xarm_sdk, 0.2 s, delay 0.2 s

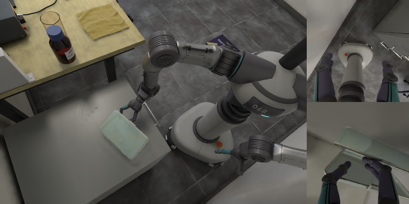R 299 -436 653, 86 -26 -43, 7 91 -41, 22, tips 0 -18 96, 8 13 96, -8 17 97. L 275 -8 707, 0 0 -100, 0 -100 0, 83, tips 0 50 96, 8 -49 97, -8 -49 97. Camera 516 -296 1363, -44 -8 -90, -41 91 12
right.set_servo_cartesian([299.4, -436.1, 652.5, -136.4, 53.2, -146.9])
right.set_gripper_position(222)
right.move_thumb(0.0, -17.9, 96.1)
right.move_index(7.6, 13.2, 95.7)
right.move_middle(-7.6, 17.1, 96.7)
left.set_servo_cartesian([275.3, -8.3, 706.9, 180.0, 0.0, 0.0])
left.set_gripper_position(850)
left.move_thumb(0.0, 50.0, 96.0)
left.move_index(7.6, -49.3, 96.7)
left.move_middle(-7.6, -49.3, 96.7)

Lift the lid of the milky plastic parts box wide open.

right.set_servo_cartesian([301.9, -437.9, 654.2, -128.0, 44.9, -135.7])
right.set_gripper_position(342)
right.move_thumb(0.0, -22.6, 96.1)
right.move_index(7.6, 27.3, 97.0)
right.move_middle(-7.6, 21.2, 96.8)
left.set_servo_cartesian([275.6, -8.7, 706.7, 180.0, 0.0, 0.0])
